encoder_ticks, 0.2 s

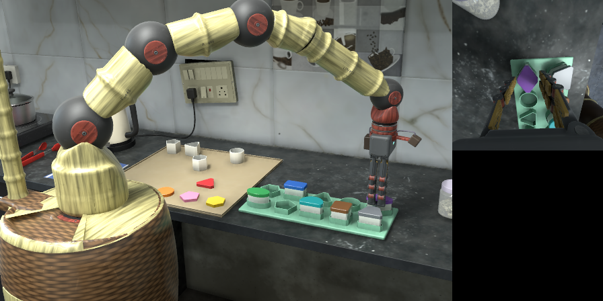R joints 42 47 22 56 0 54 -135, 591 -501 69, -1 1 -100, -100 -6 1, 56. Torso joints 258. Camera -730 -866 709, 79 51 -35, 53 -85 -5
2523,2586,2302,2686,2048,2668,509,56,258

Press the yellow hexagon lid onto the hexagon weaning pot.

2524,2585,2302,2686,2048,2668,508,65,258
